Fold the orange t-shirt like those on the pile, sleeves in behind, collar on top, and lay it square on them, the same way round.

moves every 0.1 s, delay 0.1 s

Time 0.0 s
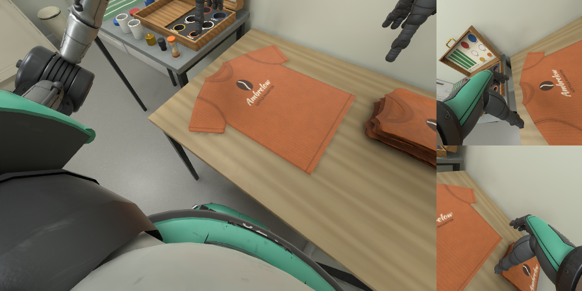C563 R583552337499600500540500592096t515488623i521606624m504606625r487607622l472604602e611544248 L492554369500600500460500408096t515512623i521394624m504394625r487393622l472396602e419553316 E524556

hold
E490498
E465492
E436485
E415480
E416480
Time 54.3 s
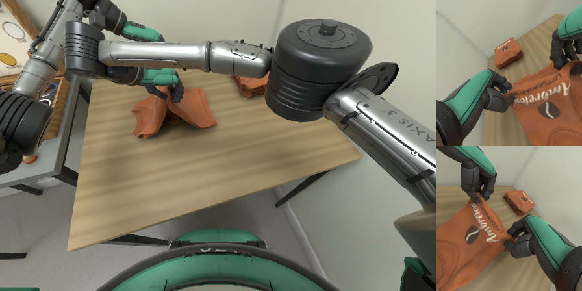C558 R462580344498599513570492571002t516544621i521562625m504560625r487555622l472556609e529532299 L453581379512599494408509461002t517456622i522438626m504440625r488446622l473444609e416550294 E500550

hold
hold
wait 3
R501495500501500500500 L500495500500499499500
R501489500501499499500 L500489500
R501485500502498498500 L500485500501499499500
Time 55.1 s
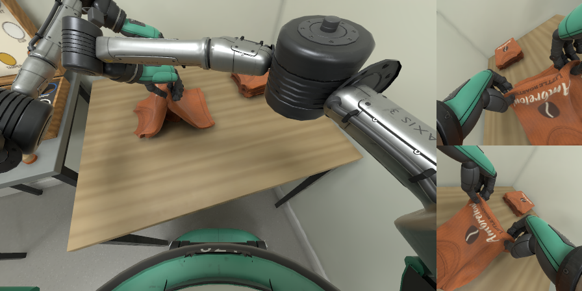C559 R463579344499599514570491571002t516544621i521562625m504560625r487555622l472556609e528531298 L453579379512599494409509460002t517456622i522438626m504440625r488446622l473444609e416550294 E500550

R501484500502497498500 L500483500501499498500
R502482500502497498500 L500482500501499498500e495493501
R502480501502497498500e503486501 L500480501501499498500
R502479502503496498500e503480500 L500479502501499498500
R501478502503496498500e503480499 L500478502501499497500
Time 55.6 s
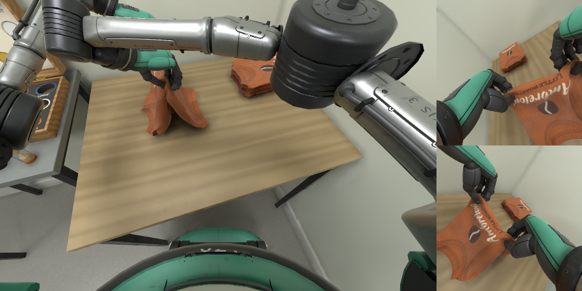C559 R463569344501599517566486574002t516544621i521562625m504560625r487555622l472556609e529525299 L453570379515599496410512459002t517456622i522438626m504440625r488446622l473444609e414546294 E500550

R501478502503496498500 L500477502501498497500
R501479502503496498500 L499480502501498498500
R500479504503495498500m501492497 L498479504502498498500
R500480506503495498500 L498480506502498497500
R499481507502495498500 L497481507501497497500
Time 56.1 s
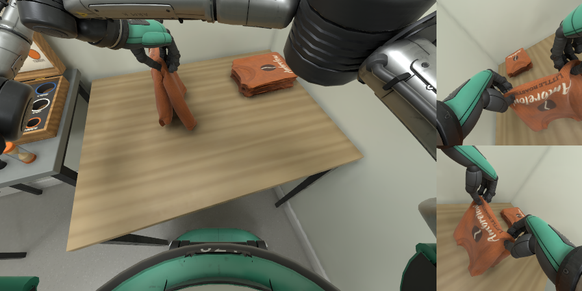C559 R464558346504597523559480578002t517544621i521562625m504560625r487555622l472556609e531517298 L453559381520598498411517457002t517456622i522438626m504440625r488446622l473444609e414542295 E500550

R499481509502495498500 L497481508501497497500
R498483509503496498500 L497484509501498497500
R498485509503496499500 L497485509502498498500
R498488508502496499500 L497487508502498498500
R499489507502497499500 L497489506
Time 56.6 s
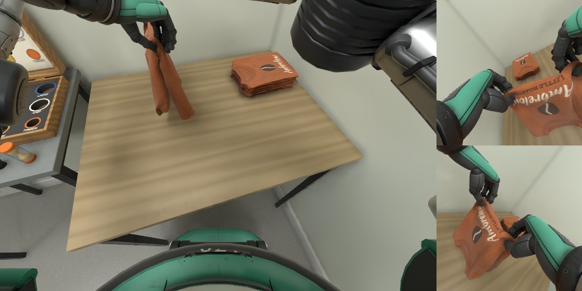C559 R463549351505596527552474582002t517544621i521562625m504560625r487555622l472556609e531512297 L452550385525597501414522453002t517456622i522438626m504440625r488446622l473444609e417536298 E500550

R499493503 L499494503501499499500
L500497501
hold
hold
L500500500
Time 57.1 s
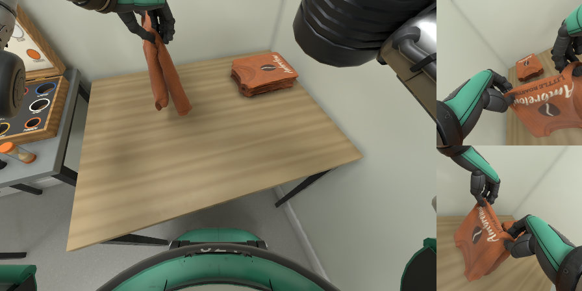C559 R463547353505596529549472583002t517544621i521562625m504560625r487555622l472556609e531511297 L451547387526596503415524452002t517456622i522438626m504440625r488446622l473444609e418533298 E500550

hold
hold
hold
hold
hold
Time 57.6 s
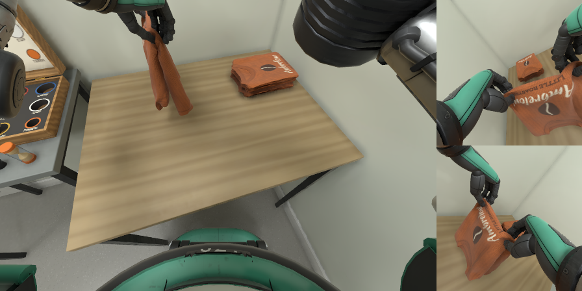C559 R463547353505596529549472583002t517544621i521562625m504560625r487555622l472556609e531511297 L451547387526596503415524452002t517456622i522438626m504440625r488446622l473444609e418533298 E500550

hold
hold
hold
hold
hold
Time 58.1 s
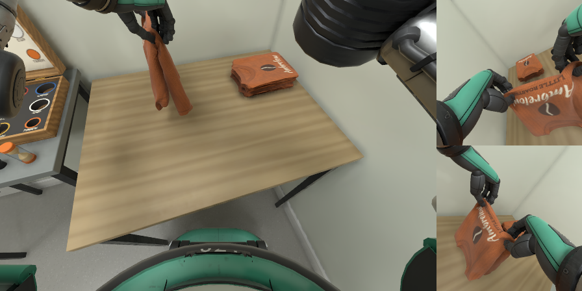C559 R463547353505596529549472583002t517544621i521562625m504560625r487555622l472556609e531511297 L451547387526596503415524452002t517456622i522438626m504440625r488446622l473444609e418533298 E500550

hold
R500498502500497500500 L498498501500498499500
R500497504501494500500 L495496502501495499500
R499495505502492500500 L493496503501493499500
R499495505502491500500 L493495504501492498500
R499495507502491500500 L492495504502491498500
R499494508502490500500 L491494504502491498500
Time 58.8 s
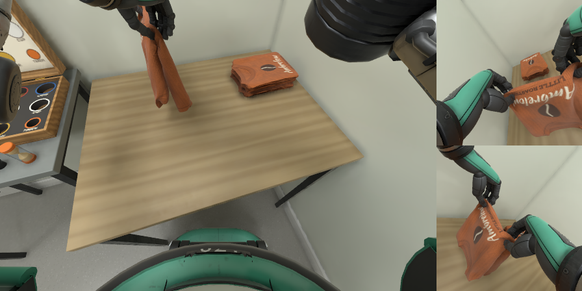C559 R462545355502595531540471587002t517544621i521562625m504559625r487555622l472556609e535510298 L449546388528596506421527445002t517456622i522438626m504440626r488446622l473444609e415535297 E500550

R498494508502489500500 L491494504502491498500
R498494508502489500500 L491494504502490497500
R499495507502490500500 L492495504502491497500
R499495506502491500500 L492495504502492498500
R499495506502492500500 L493495504502493498500
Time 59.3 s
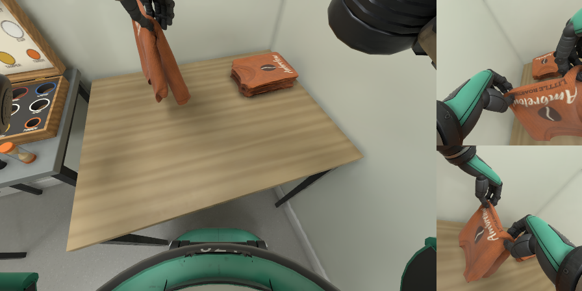C559 R461543359496594534524468592001t518544621i521562625m504559625r487555622l472556609e540509299 L444543391530594515432532434002t517456621i522438626m504440626r488446622l473444609e410539294 E500550

R499496505501493500500 L495496503501494499500
R500498503501496500500 L497499501500496499500t502481491
hold
hold
R500499499
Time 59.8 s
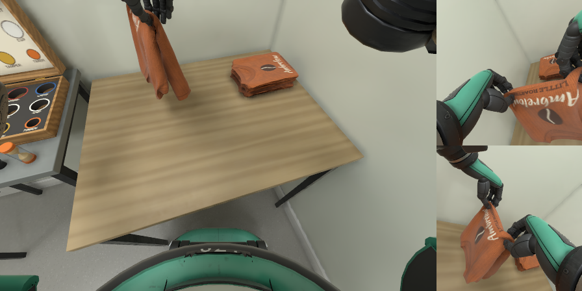C559 R460541362493593536515466593001t518544621i521562625m504559625r487555622l472556609e543509300 L442542392531593518439534429002t516456621i522438626m504440626r488446622l473444609e408540292 E500550

L500499500
hold
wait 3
L500499500
R500498499e501504501 L500498500
Re500506502
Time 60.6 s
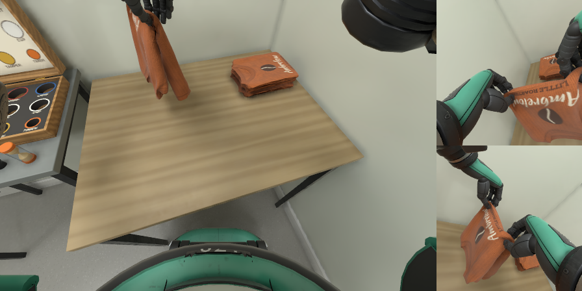C559 R460541362493593536515466593001t518544621i521562625m504559625r487555622l472556609e543508300 L442542392531593518438534429002t516456621i522438626m504440626r488446622l473444609e408540293 E500550

Re501507503 Le496504502
Re501507502 Le496506502
Re501509503 L500498499e498509504
R500497499e501509503 L501497499501500500500e499510505
Re500511504 Le499511506
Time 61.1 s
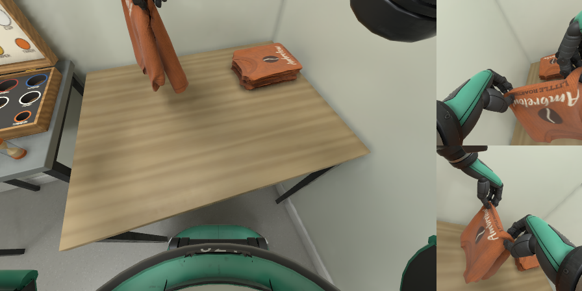C560 R460535359493593536515466593001t518544621i521562625m504559625r487555622l472556609e544506298 L442535390530593519439534429002t516456621i522438626m504440626r488446622l473444609e407537291 E500550

Re500511504 Le499511507
R500498500e500511504 L500498500e499511508
Re500512504 Le499511508
Re499513504 Le499512509
Re499514504 Le500513509
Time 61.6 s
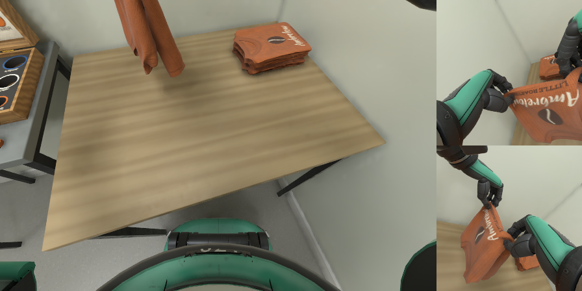C563 R460523354493593536515466593001t518544621i521562625m504559625r487555622l472556609e543501295 L442524385530593519439534429002t516456621i522438626m504440626r488446622l473444609e406531290 E500550

Re499514504 Le500513510
Re498515504 L500498499e501512510
Re498515504 Le501512509
Re498513503 Le501510509
Re497514503 Le502510510
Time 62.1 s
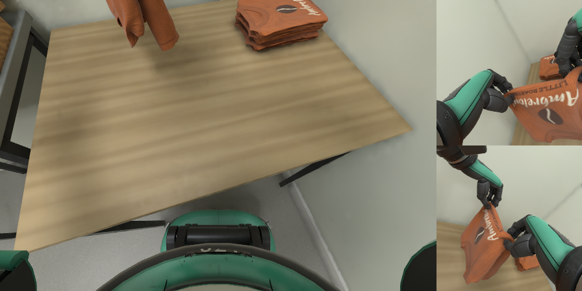C567 R460509348493593535515466593001t518544621i521562625m504559625r487555622l472556609e542494291 L442510378530593519439534429002t516456621i522438626m504440626r488446622l473444609e407524288 E500550

Re497515503 Le502511510
Re496515503 Le503511510
Re496515503 L500500500e503510510
R501499499e496514502 Le503509509
Re496514502 L500500499e503508508
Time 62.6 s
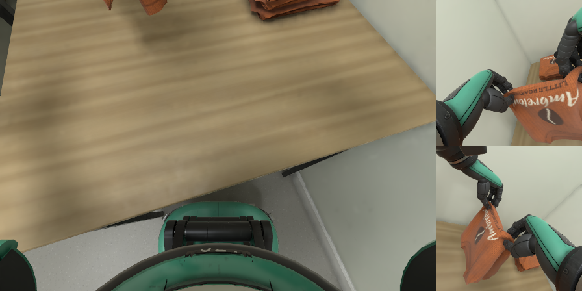C571 R460494341493593535515466593001t518544621i521562625m504559625r487555622l472556609e540488286 L442495372530593519438534429002t516456621i522438626m504440626r488446622l473444609e408515286 E500550

R500500500e496511501 Le503507507
R500500500e498507500 L500500500e502504504
Re499505501 Le501503503
L500500500500500500500
hold
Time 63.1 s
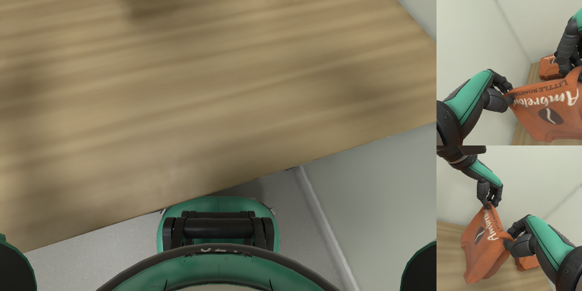C574 R460486337493593536515466593001t518544621i521562625m504559625r487555622l472556609e538484283 L442487368530593519439534429002t516456621i522438626m504440626r488446622l473444609e409510285 E500550

L500501500
R500501500
hold
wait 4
E502490
E506465
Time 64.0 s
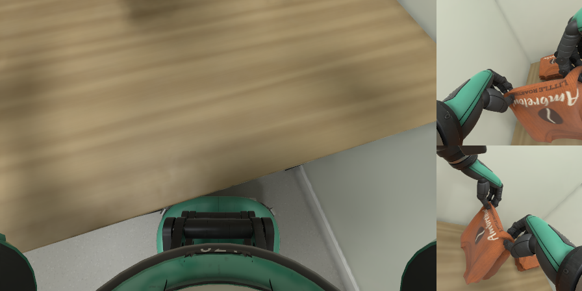C573 R460487337493593536515466593001t518544621i521562625m504559625r487555622l472556609e538484283 L442487368530593519439534429002t516456621i522438626m504440626r488446622l473444609e409510285 E500550

E513431
E519399
E523380
E523379
E520396
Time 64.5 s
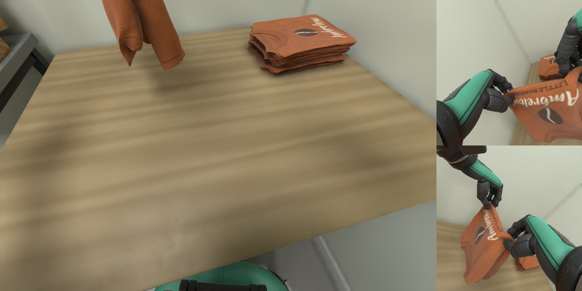C553 R467492334496593536520466592001t518544621i521562625m504559625r487555622l472556609e541490274 L450493366531593517434534433002t516456621i522438626m504440626r488446622l473444609e412516285 E504530

E513429
hold
hold
hold
hold
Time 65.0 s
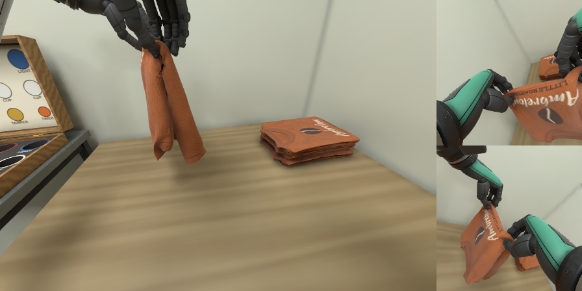C531 R474499332498593536527466590001t518544621i521562625m504559625r487555622l472556609e544497268 L459500365532593515430534437002t516456621i522438626m504440626r488446622l473444609e416523287 E508508

hold
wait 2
B503497494
B509490481
B516482465
B522474452
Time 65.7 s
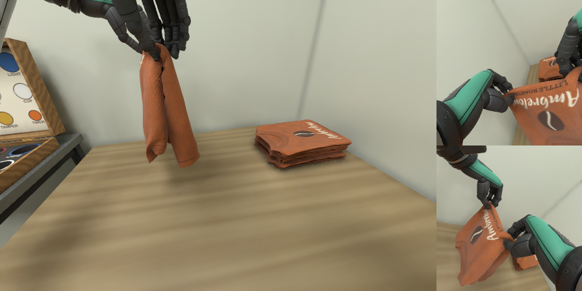C531 R474499332499593537526465590001t518544621i521562625m504559625r487554622l472556609e543497268 L459500365533593515430535438002t516456621i522438626m504440626r488446622l473444609e415523286 E508508

B525470444
B526469443
B523473448
B518479459
B511487475
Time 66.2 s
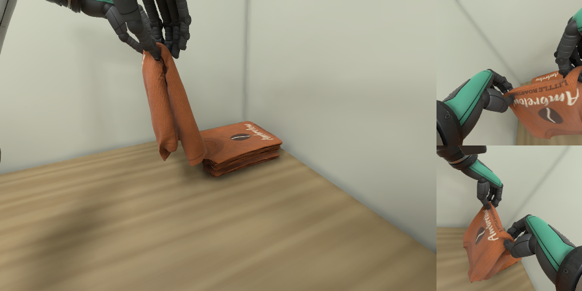C531 R474499332498593536527466590001t517544621i521562625m504559625r487554622l472556609e540497267 L459500365532594515430534437002t517456622i522438626m504440626r488446622l473444609e413523284 E508508

hold
hold
hold
hold
hold
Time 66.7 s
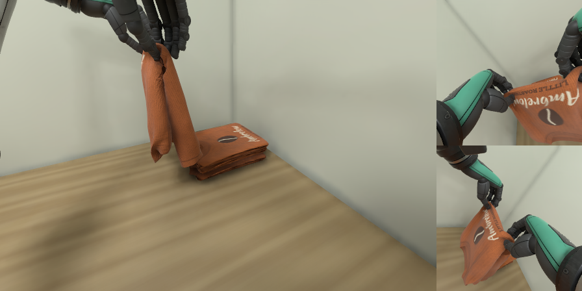C531 R474499332498593536526465590001t517544621i521562625m504559625r487554622l472556609e544497268 L459500365533593515430534437002t517456622i522438626m504440626r488446622l473444609e417523287 E508508

hold
hold
hold
hold
hold
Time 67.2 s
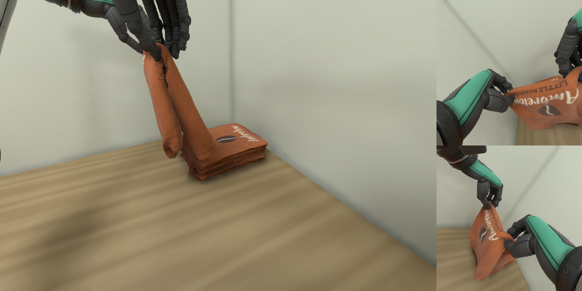C531 R474499332498593536527466590001t517544621i521562625m504559625r487554622l472556609e544497268 L459500365532593515430534437002t517456622i522438626m504440626r488446622l473444609e416523287 E508508

hold
hold
hold
hold
hold
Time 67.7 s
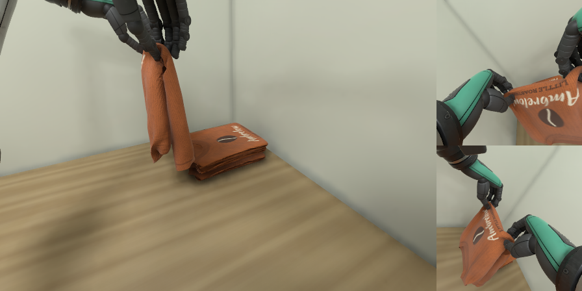C531 R474499332498593536527466590001t517544621i521562625m504559625r487554622l472556609e544497267 L459500365532593515430534437002t517456622i522438626m504440626r488446622l473444609e416523287 E508508

hold
hold
hold
hold
hold
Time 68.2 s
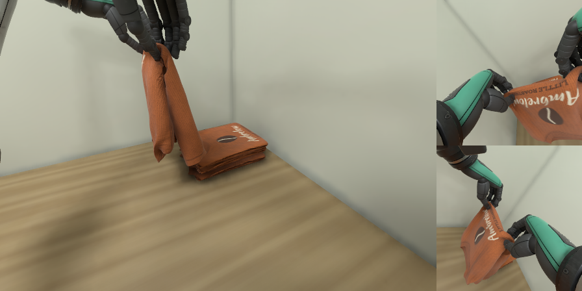C531 R474499332498593536527466590001t517544621i521562625m504559625r487554622l472556609e544497267 L459500365532593515430534437002t517456622i522438626m504440626r488446622l473444609e416523287 E508508

hold
hold
hold
hold
hold
